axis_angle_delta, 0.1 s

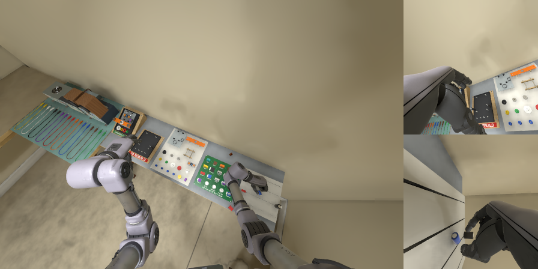R 229 -365 52, -74 -22 -64, 14 -97 19, 14, tips 15 26 125, 22 67 126, 5 44 74, -11 40 66, -27 38 59. L 427 265 373, 7 6 -100, -99 15 -5, 96, tips 15 12 123, 26 -105 124, 5 -106 125, -16 -106 122, -40 -102 103. Base. Head -6 64. Camera 221 -6 930, 43 -4 -90, -10 -100 0

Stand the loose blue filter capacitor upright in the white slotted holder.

right position: 0.1 0.0 -0.6; rotation: -0.07 -0.70 0.71 0.7; gripper: 1.5; thumb: 0.0 0.0 0.0; index: -0.1 0.0 0.0; middle: 0.0 0.0 0.0; ring: 0.0 0.0 0.0; little: 0.0 0.0 0.0
left thumb: 0.0 0.0 0.0; little: 0.0 0.0 0.0
